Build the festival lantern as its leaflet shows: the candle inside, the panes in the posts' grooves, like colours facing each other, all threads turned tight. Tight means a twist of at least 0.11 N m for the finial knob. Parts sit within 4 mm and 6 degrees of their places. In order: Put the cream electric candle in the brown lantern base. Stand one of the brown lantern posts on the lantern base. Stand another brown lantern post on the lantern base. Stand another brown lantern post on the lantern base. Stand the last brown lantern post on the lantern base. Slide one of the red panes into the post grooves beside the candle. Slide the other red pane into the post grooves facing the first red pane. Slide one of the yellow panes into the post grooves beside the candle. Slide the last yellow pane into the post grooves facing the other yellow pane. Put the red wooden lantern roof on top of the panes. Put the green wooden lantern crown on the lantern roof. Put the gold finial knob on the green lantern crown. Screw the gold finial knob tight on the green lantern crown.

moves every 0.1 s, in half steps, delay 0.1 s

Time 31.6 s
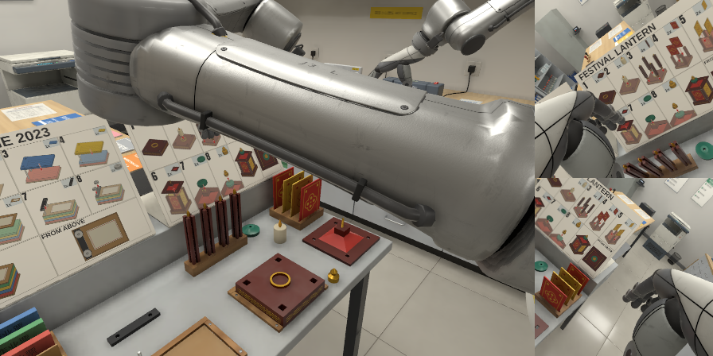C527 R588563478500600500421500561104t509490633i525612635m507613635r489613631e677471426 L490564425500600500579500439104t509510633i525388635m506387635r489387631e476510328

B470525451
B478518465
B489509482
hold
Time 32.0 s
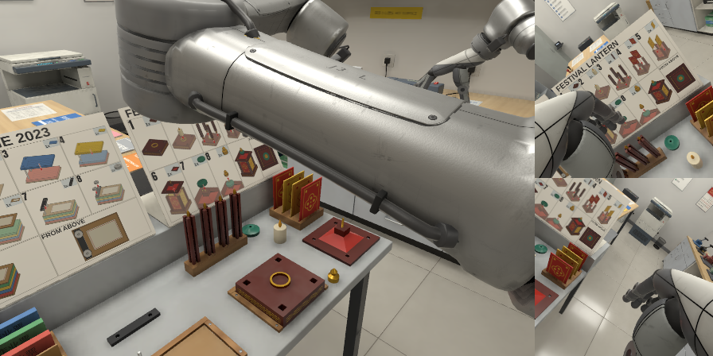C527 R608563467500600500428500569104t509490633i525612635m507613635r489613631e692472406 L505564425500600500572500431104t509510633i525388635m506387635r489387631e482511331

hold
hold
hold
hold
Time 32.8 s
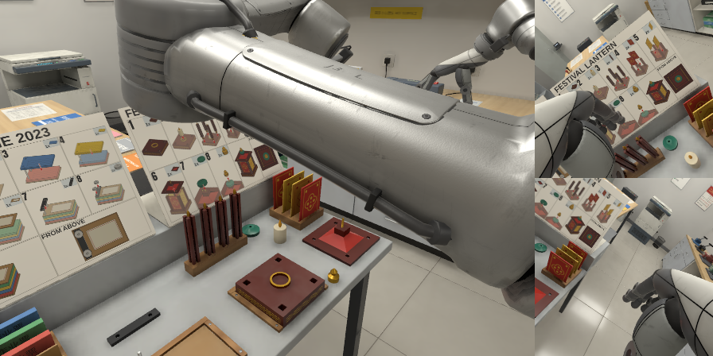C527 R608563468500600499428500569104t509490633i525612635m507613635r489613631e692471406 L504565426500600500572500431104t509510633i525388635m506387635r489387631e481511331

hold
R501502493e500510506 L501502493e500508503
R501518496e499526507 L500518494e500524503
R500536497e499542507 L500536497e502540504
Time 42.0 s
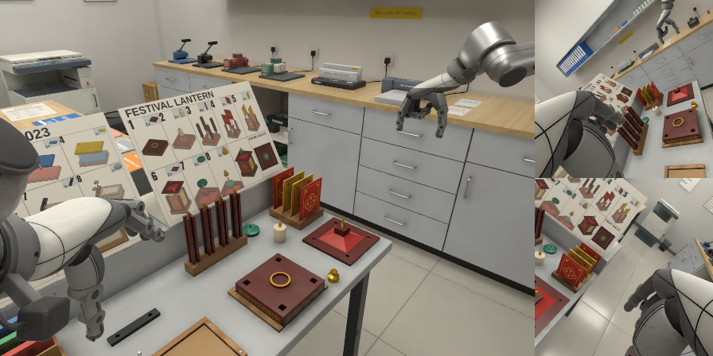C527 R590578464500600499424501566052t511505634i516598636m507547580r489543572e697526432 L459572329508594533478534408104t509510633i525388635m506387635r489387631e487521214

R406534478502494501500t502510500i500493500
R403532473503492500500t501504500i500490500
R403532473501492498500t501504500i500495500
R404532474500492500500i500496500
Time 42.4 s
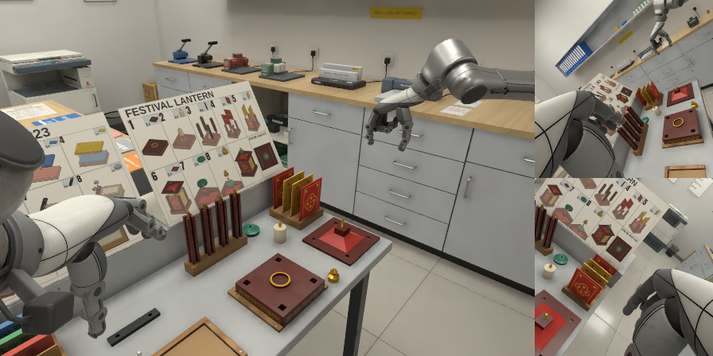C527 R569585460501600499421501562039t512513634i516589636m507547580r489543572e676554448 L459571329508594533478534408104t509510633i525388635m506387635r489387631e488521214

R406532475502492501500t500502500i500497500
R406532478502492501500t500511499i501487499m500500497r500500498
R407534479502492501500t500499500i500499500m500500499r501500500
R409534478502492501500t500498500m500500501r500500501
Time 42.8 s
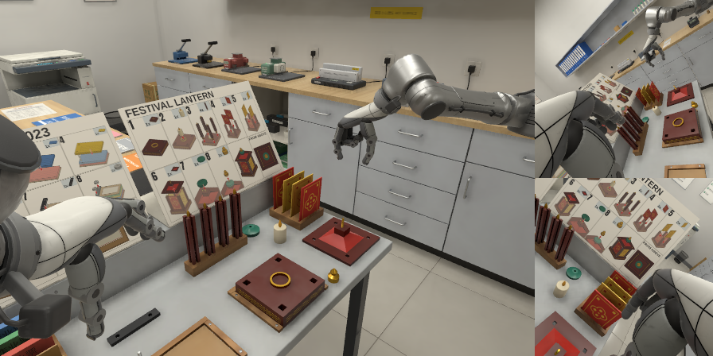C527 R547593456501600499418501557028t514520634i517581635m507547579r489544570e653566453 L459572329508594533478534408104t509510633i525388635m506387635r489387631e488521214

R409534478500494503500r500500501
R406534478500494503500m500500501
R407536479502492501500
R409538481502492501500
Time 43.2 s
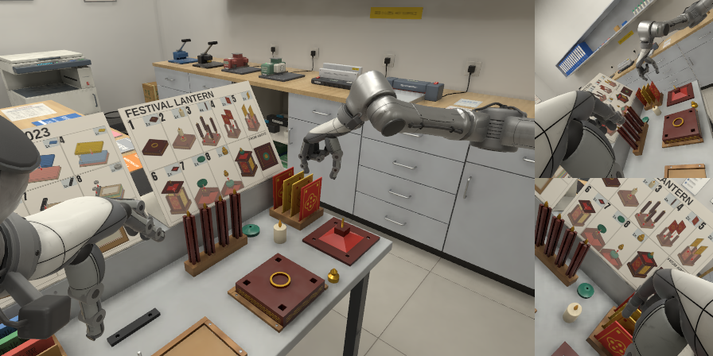C527 R526600451501600499415501552035t513515634i516586636m507547581r489544572e632574452 L459572329508594533478534408104t509510633i525388635m506387635r489387631e488521214

R418544483500494503500
R429556485502494504500
R447568489502494504500
R468574494
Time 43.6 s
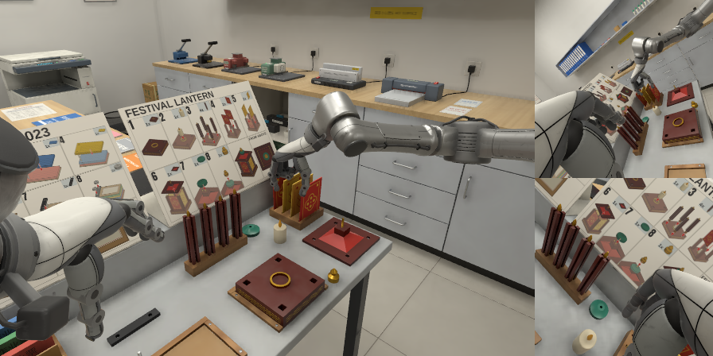C527 R509612447501600500412501548035t513515634i516586636m507547581r489544572e618581447 L459572329508594533478534408104t509510633i525388635m506387635r489387631e488521214

R486570498e492532485
R499558502
R505538504
hold
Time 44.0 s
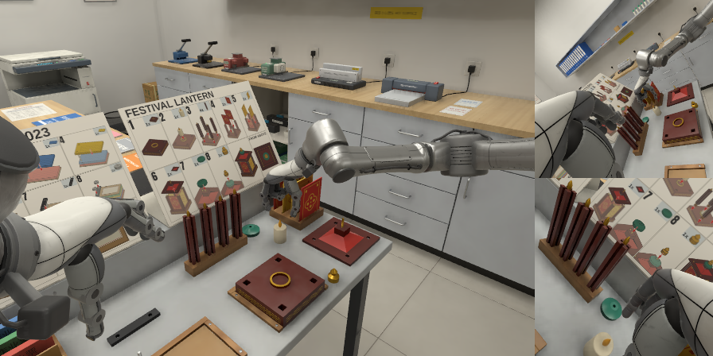C527 R507625447500600500412500548035t513515634i516586636m507547581r489544572e617587445 L459572329508594533478534409104t509510633i525388635m506387635r489387631e488521214

hold
hold
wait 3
R504498501
R506498500
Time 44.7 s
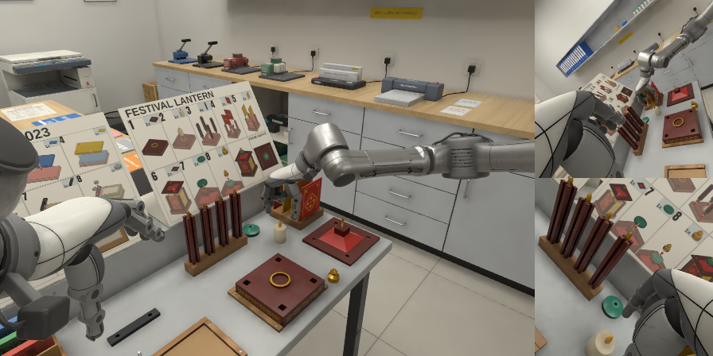C527 R507625447500600500412500548035t513515634i516586636m507547581r489544572e618587445 L459572329508594533478534409104t509510633i525388635m506387635r489387631e488521214

hold
hold
hold
R502516501
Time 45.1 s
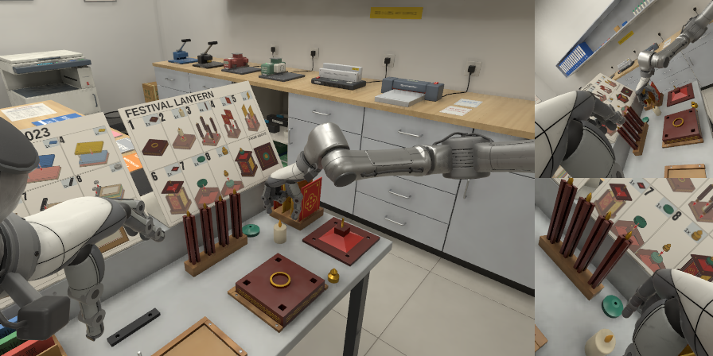C527 R507625447500600500412500548035t513515634i516586636m507547581r489544572e618587445 L459572329508594533478534409104t509510633i525388635m506387635r489387631e488521214

R499536502
R500544500
R503544500
R504538501
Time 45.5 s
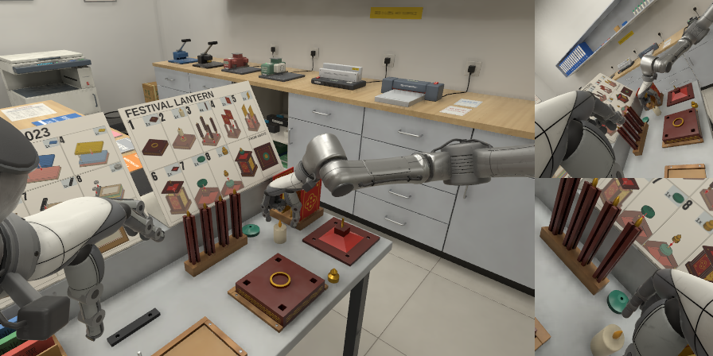C527 R506634447500600500412500548035t513515634i516586636m507547581r489544572e618592443 L459572329508594533478534409104t509510633i525388635m506387635r489387631e488521214

R503532500
R503518500
hold
hold
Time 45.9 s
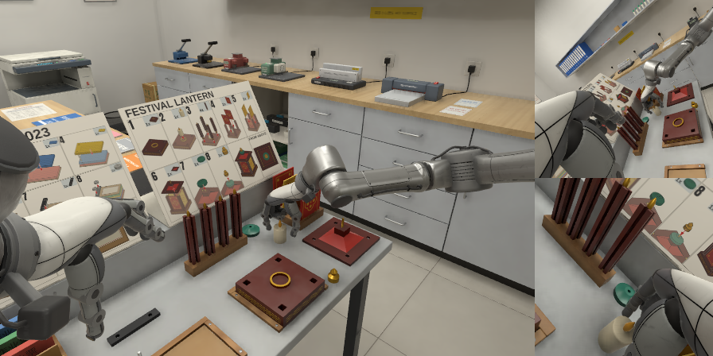C527 R507638447500600500412500548035t513515634i516586636m507547581r489544572e618594442 L459572329508594533478534409104t509510633i525388635m506387635r489387631e488521214

hold
Rt501503500i500496500
Rt501505500i500495500
Ri500495500
Ri500495500
Rt501502501i500495500
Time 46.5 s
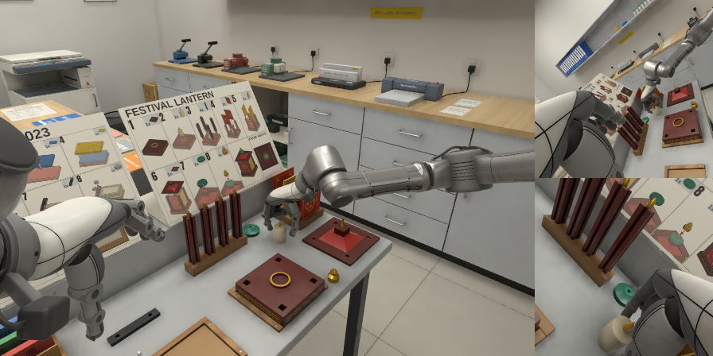C527 R507638447500600500412500548028t514520634i517581636m507547580r489544572e618594442 L459572329508594533478534409104t509510633i525388635m506387635r489387631e488521214

Rt501502501i500494500
Rt501504500i500494500
Rt501505500i500494500
Rt501505500i500494500
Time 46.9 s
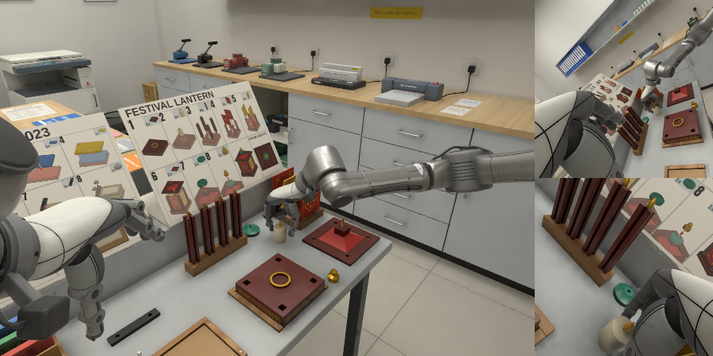C527 R507638447500600500412500548022t514523634i517575636m507547580r489544572e618594442 L459572329508594533478534409104t509510633i525388635m506387635r489387631e488521214

Rt501505500i500494500
Rt500504499i500495499
Rt501510498i501489497m500500497r500500497
Rt501517496i502483495
Rt501518495i502483494m500500496r500500497
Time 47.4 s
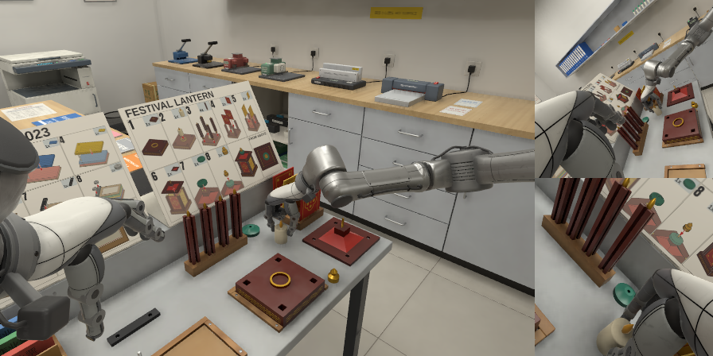C527 R507638447500600500412500548018t514525634i516571636m507547579r489544570e618594442 L459572329508594533478534409104t509510633i525388635m506387635r489387631e488521214

R501480496t502520495i503482494m500500497r500500497
R502448488t502519495m500500497r500500497
R501434464t502519496m500500497r500500497
R501444428t501519496m500500497r500501497
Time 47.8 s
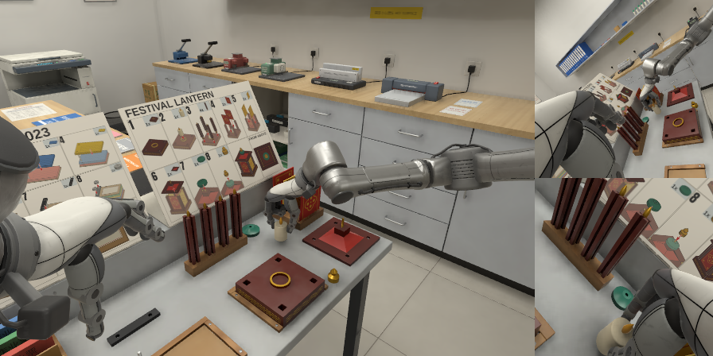C527 R506631445499600500412499548017t515526634i517570635m507547575r489544566e617591443 L459572329508594533478534409104t509510633i525388635m506387635r489387631e488521214

R500460403t501519496m500500497r500501497e470496493
R499470392t501519495m500500497r500501497
R501474391t501519495m500500497r500501497
R501478391t501519495m500500497
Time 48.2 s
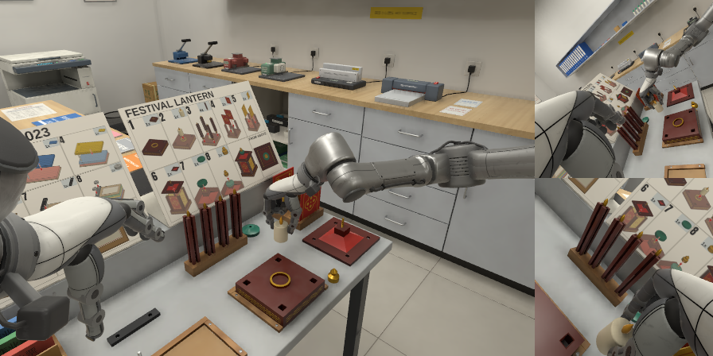C527 R506623424499600500412499548017t515526634i517570635m507547571r489545562e611592440 L459572329508594533478534409104t509510633i525388635m506387635r489387631e488521214

R500484395t501519495m500501498r500501499
R499494399t501519495m500501498r500501499
R499510423t501519495m500501499
R502528460t501519495e486516483
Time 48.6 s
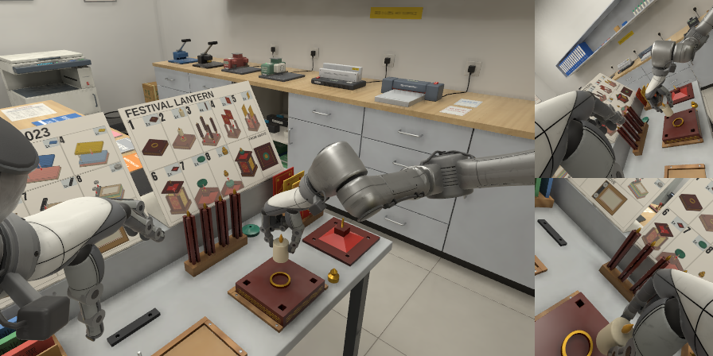C527 R505621402499600500412499548017t515526634i517570635m507548568r489546560e601596434 L459572329508594533478534409104t509510633i525388635m506387635r489387631e488521214

R503532487t501519495
R504516498498500499500t501519495
Rt501519495
Rt501519495
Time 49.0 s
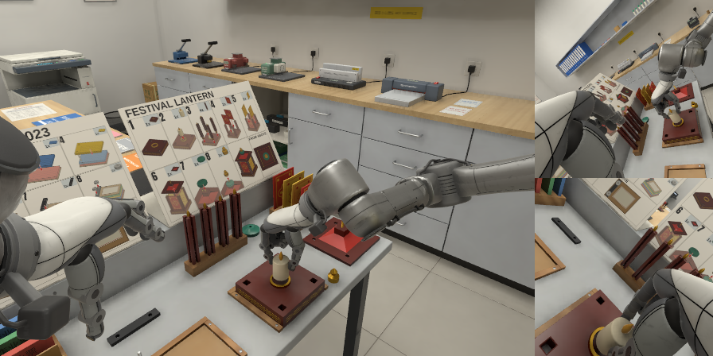C527 R505626399500600500412500548017t515526634i517570635m507548568r489546560e601598433 L459572329508594533478534409104t509510633i525388635m506387635r489387631e488521214

Rt501519495
Rt501519495
R502498501t501519495
R500502503t501519495
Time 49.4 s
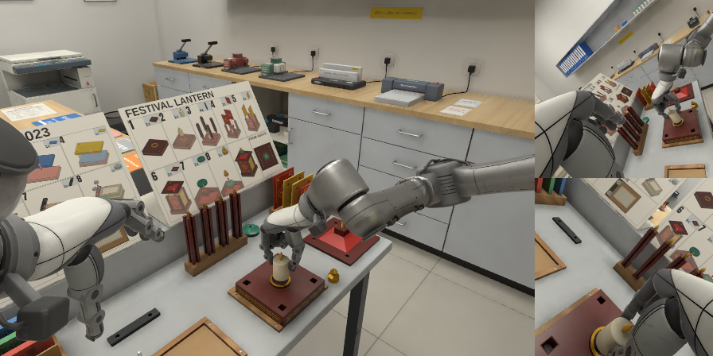C527 R505626399500600500412500548017t515526634i517570635m507548568r489546560e601598433 L459572329508594533478534409104t509510633i525388635m506387635r489387631e488521214

R500508503t501519495
R502512501t501519495
R503512500t501519495i502482495
R503512500t501519495
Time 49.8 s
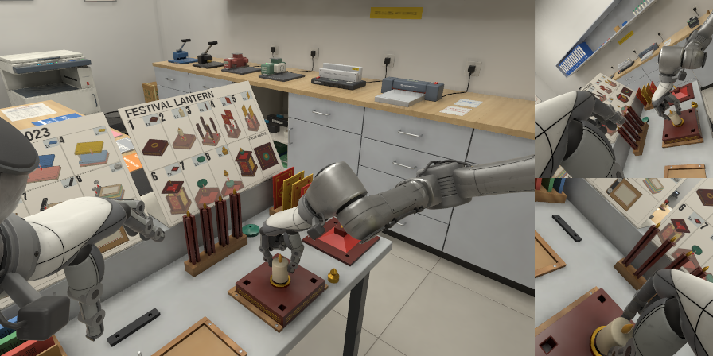C527 R505629400500600500412500548017t515526634i517571635m507548568r489546560e602599432 L459572329508594533478534409104t509510633i525388635m506387635r489387631e488521214

R503512500t501519495
R503508500t501519495
Rt501519495
Rt501519495
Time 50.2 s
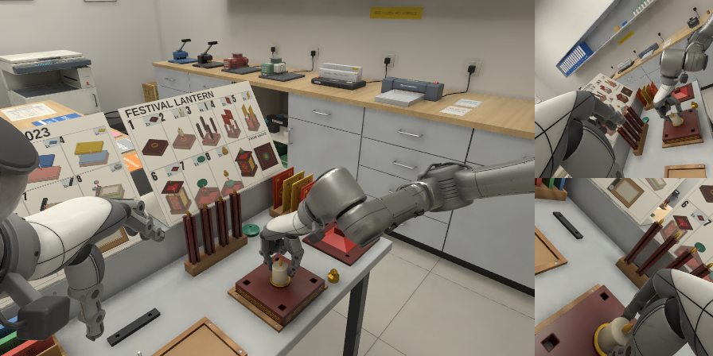C527 R505631400500600500412500548017t515526634i517571636m507548568r489546560e602600432 L459572329508594533478534409104t509510633i525388635m506387635r489387631e488521214

Rt501518495
Rt501514497i502486496
Rt500505499i500495499
Rt500499500i500501500
hold
Ri500501500
Rt500499500
Rt499497500i500503500
Rt499494500i500508500m500499504r500499503
Rt499492500i500510500m500499506r500499506
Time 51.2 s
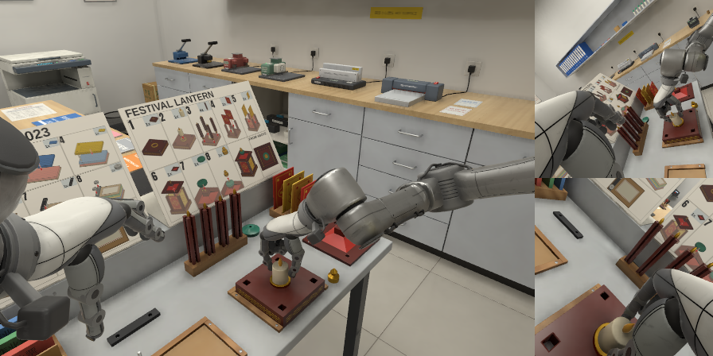C527 R505631400500600500412500548023t514523634i516575636m507548568r489546560e602600432 L459572329508594533478534409104t509510633i525388635m506387635r489387631e488521214

Rt499495500m500500506r500499507
Rt500499500m500500507r500499506
Rm500500506r500499505
Rr500499504
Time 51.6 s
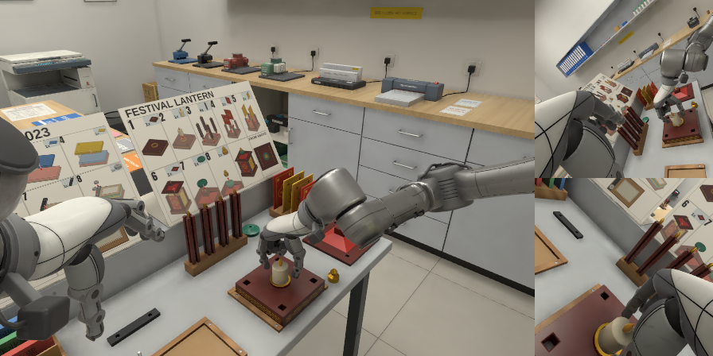C527 R505631400500600500412500548032t513517634i516584636m507547577r489544568e602600432 L459572329508594533478534409104t509510633i525388635m506387635r489387631e488521214

Rm500500502
R503492500
R503468500m500500501
R502444501
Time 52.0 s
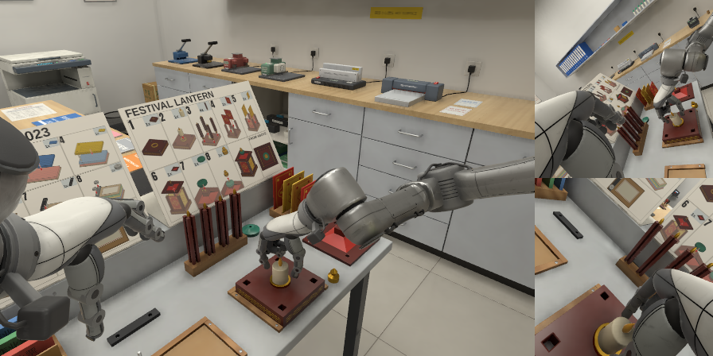C527 R505630400500600500412500548032t513518634i516584636m507547580r489544571e602599432 L459572329508594533478534409104t509510633i525388635m506387635r489387631e488521214

R503430500e478462513
R500424503
R489420522500502500500
R477422543500506500500
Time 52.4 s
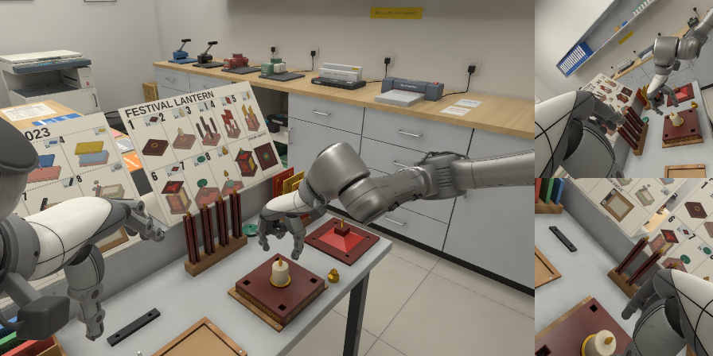C527 R504614401500600500412500548032t513518634i516584636m507547580r489544571e597591435 L459572329508594533478534409104t509510633i525388635m506387635r489387631e488521214

R463438566500510500500
R451454579500514500500
R448464587500518500500
R448468590502518501500e475458502
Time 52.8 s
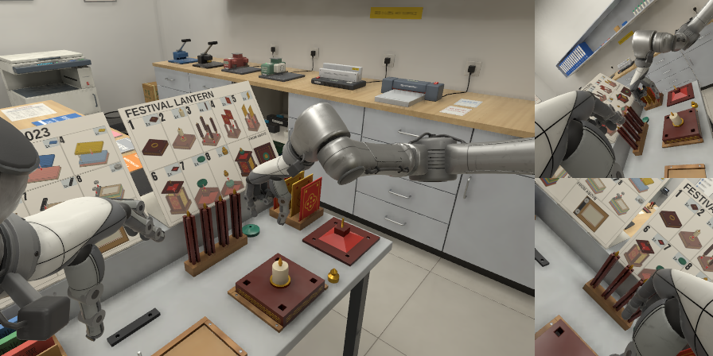C527 R495602416501600499417501556032t513518634i516584636m507547580r489544571e592581437 L459572329508594533478534408104t509510633i525388635m506387635r489387631e488521214

R448470590503516503500e472456500
R448474590503516503500e468460494
R452488582500516503500
R459504573500514503500
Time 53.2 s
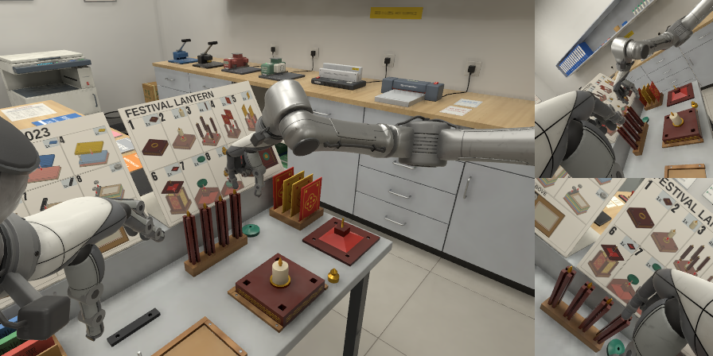C527 R483597435501600499424501565032t513518634i516584636m507547580r489544571e585572436 L459572329508594533478534408104t509510633i525388635m506387635r489387631e488521214

R475522545
R493534518
R502526504
hold
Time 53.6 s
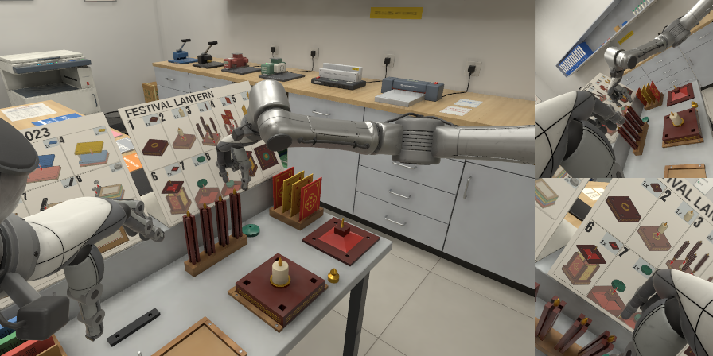C527 R478602443501600499427501569032t513518634i516584636m507547580r489544571e583574434 L459572329508594533478534409104t509510633i525388635m506387635r489387631e488521214

hold
hold
hold
Rt500502500i500497500
Rt501505500i500493500
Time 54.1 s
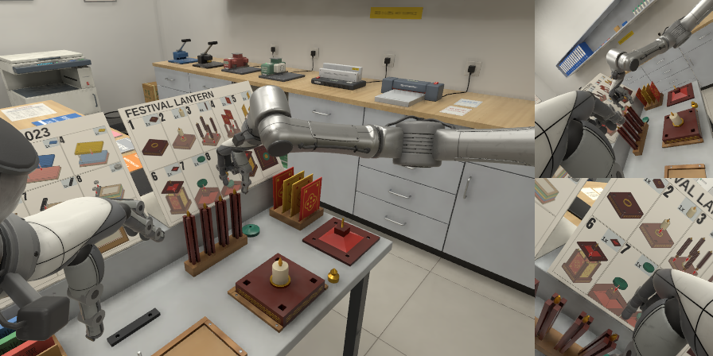C527 R478602443500600500427500569031t513518634i516583636m507547580r489544571e583574434 L459572329508594533478534409104t509510633i525388635m506387635r489387631e488521214

hold
Rt501505500
Rt500503499i500495499
Rt500502500i500499500
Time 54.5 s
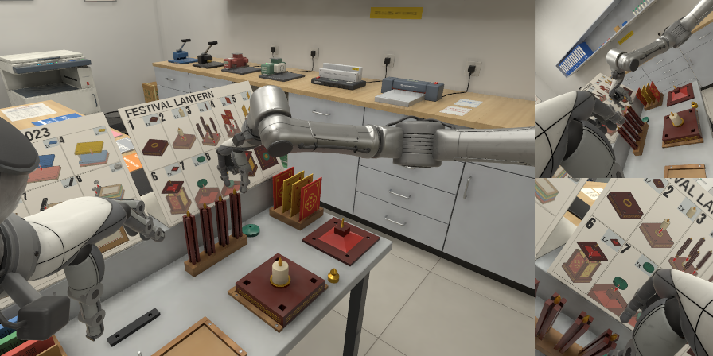C527 R478602443500600500427500569021t514524634i516575635m507547580r489544571e584574434 L459572329508594533478534409104t509510633i525388635m506387635r489387631e488521214

R503500500
R503516500
R503534500
R503538500
R503532500
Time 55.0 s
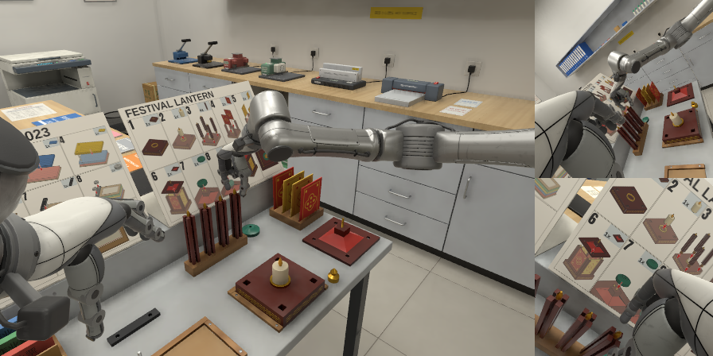C527 R478607443500600499428501569021t514525634i516576636m507547580r489544571e584577433 L459572329508594533478534409104t509510633i525388635m506387635r489387631e488521214

R504518498
hold
R503498500
hold
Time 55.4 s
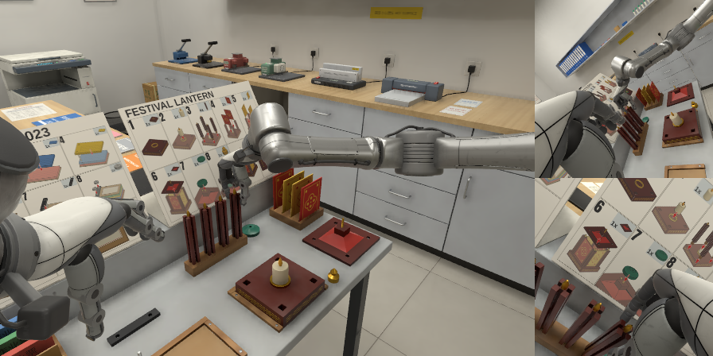C527 R478611443500600500428500569021t514525634i516576636m507547580r489544571e584579433 L459572329508594533478534409104t509510633i525388635m506387635r489387631e488521214

Rt501502500i500496500
Rt501505500i500493500
Rt501505500i500493499
Rt501505500i500493499
Rt501504500i501494500
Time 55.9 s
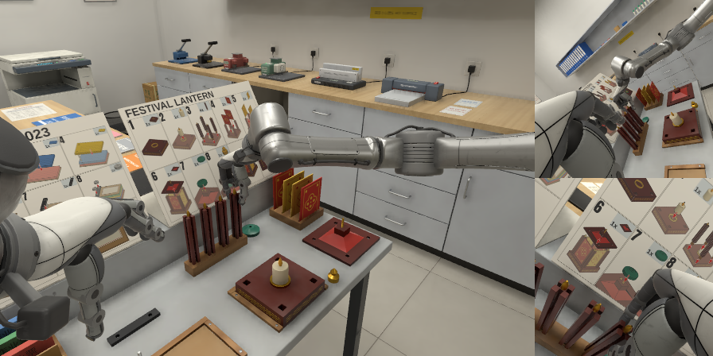C527 R478611443500600500427500569013t515529634i517570635m507547580r489544571e584579433 L459572329508594533478534409104t509510633i525388635m506387635r489387631e488521214

Rt500504500i500496500
Rt501504500i501495500
Rt500502499i500497499
Rt500506498i501492498m500500498r500500498
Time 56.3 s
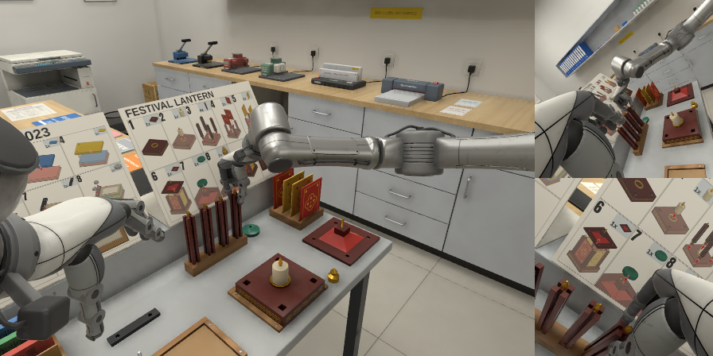C527 R478611443500600500427500569008t516532635i517565636m507547580r489544571e584579433 L459572329508594533478534409104t509510633i525388635m506387635r489387631e488521214

Rt501512497i502488496m500500496r500500497
R503494500t501513497i502488496r500500497
R503472500t501514496i502488496m500500497r500500497
R503444500t501513496m500500497r500500497
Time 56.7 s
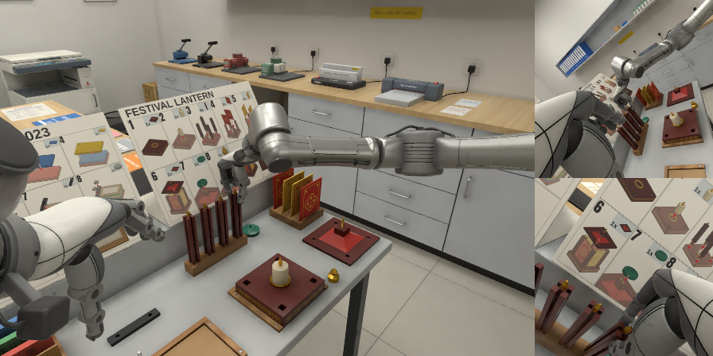C527 R478610443500600500428500569007t516533634i518564635m507547576r489544568e584578433 L459572329508594533478534409104t509510633i525388635m506387635r489387631e488521214

R504422498t501513496m500500497r500500497e488452508
R504408498t501513497i502487496m500500497r500500497
R505398497t501513497m500500497r500501497
R509394489t501513497m500500497r500501497
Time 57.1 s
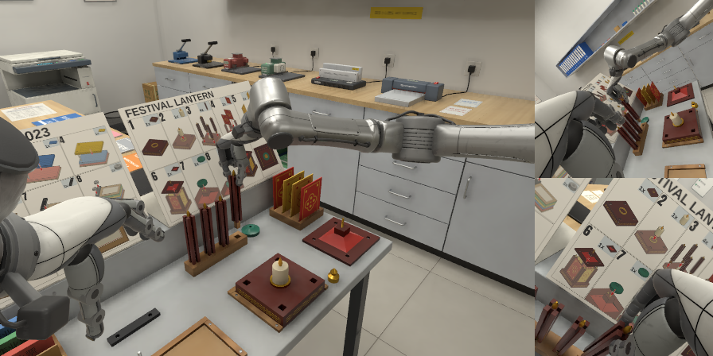C527 R478593443500600500428500569006t516533634i518564636m507548573r489544564e582567435 L459572329508594533478534409104t509510633i525388635m506387635r489387631e488521214

R519408461t501513496m500500497r500501497
R531430435t501513496m500500497r500501498
R541462414
R546490402t501513496i501487495m500501498r500501499e497512495
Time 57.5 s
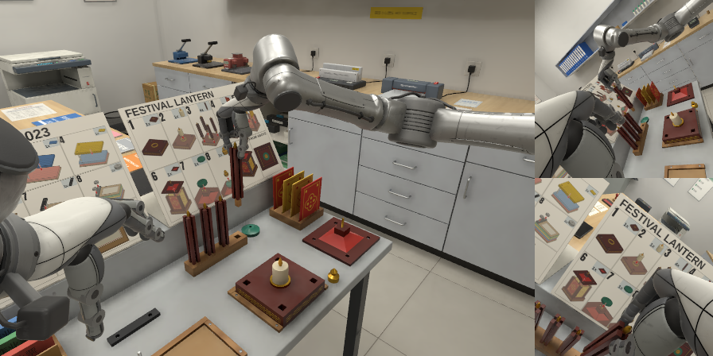C527 R482575433499600500428499569006t516534634i518564636m507548569r489545561e581562435 L459572329508594533478534409104t509510633i525388635m506387635r489387631e488521214

R547506401e500502500
R548510399e502476507
R547510398500500497500e502454510
R547512398e499442507
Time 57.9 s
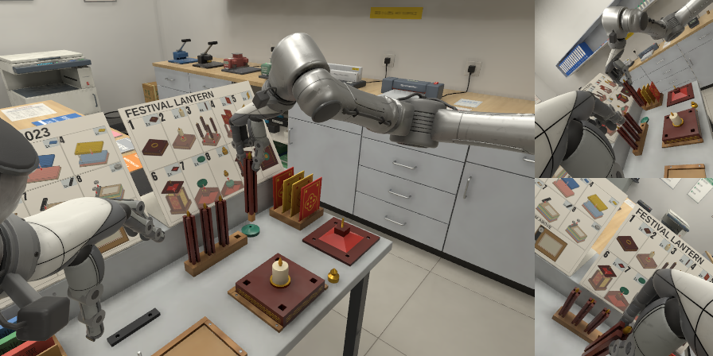C527 R492576411499600501428499569007t516533634i517564635m507549568r489546560e582558437 L459572329508594533478534409104t509510633i525388635m506387635r489387631e488521214

R548516399e492432501
R547522404e488432495
R540540416e486440491
R532560431e485452487
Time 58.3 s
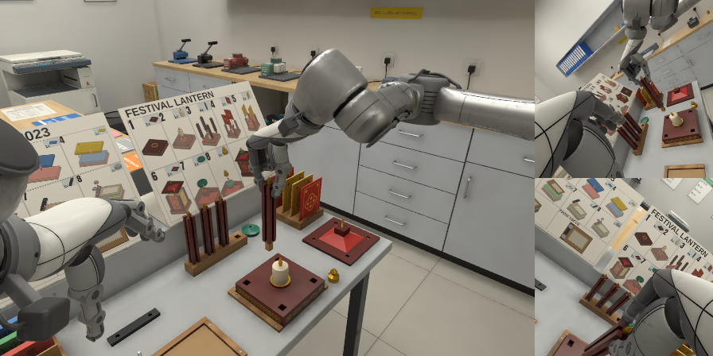C527 R501580390499600501428498569007t516533634i517564635m507549568r489546560e580544436 L459571329508594533478534409104t509510633i525388635m506387635r489387631e488521214

R525576455e489476491
R515576476e493514496
R509566489e494536498
R505548497t501513496
